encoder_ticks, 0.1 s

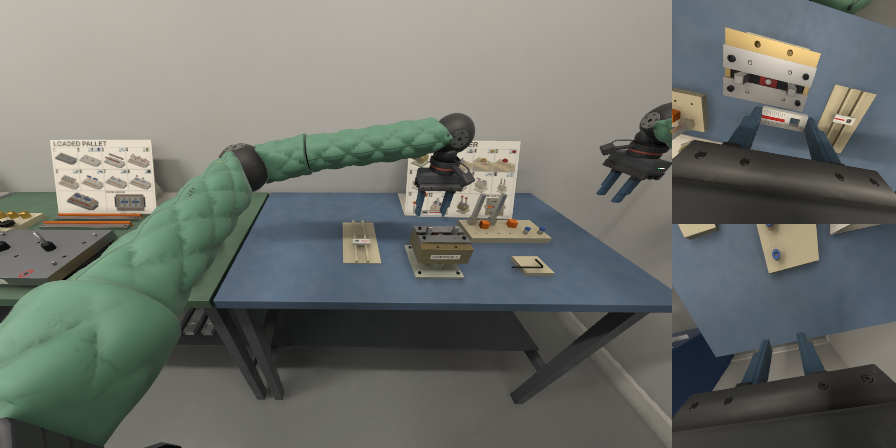R joints 98 53 -90 57 -90 97 82, 929 -658 183, 0 0 -100, 98 21 0, 36. L joints 92 16 -81 96 92 -99 -88, 736 -122 171, 0 1 -100, -21 98 1, 59. Torso joints 588. Base. Camera 150 15 514, 79 19 -58, 23 -97 -1
3160,2654,1025,2701,1029,3155,2979,36,3092,2234,1121,3138,3095,924,1047,59,588,0,0,2048

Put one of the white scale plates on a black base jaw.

3155,2655,1027,2704,1027,3151,2981,36,3089,2176,1124,3093,3083,925,1059,49,597,0,0,2048
